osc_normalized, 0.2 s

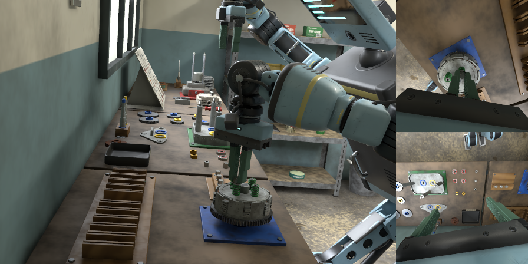R 458 -295 362, 0 0 -100, 0 100 0, 110. L 592 214 124, 1 -2 -100, 60 -80 2, 12. Base. Camera 946 1064 434, -28 -93 -24, -96 27 8

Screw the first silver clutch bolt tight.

[0.000, 0.000, 0.000, 0.000, 0.000, 0.000, -1.00, 0.000, 0.000, 0.000, 0.002, 0.008, 0.065, 0.57, 0.000, 0.000, 0.000]
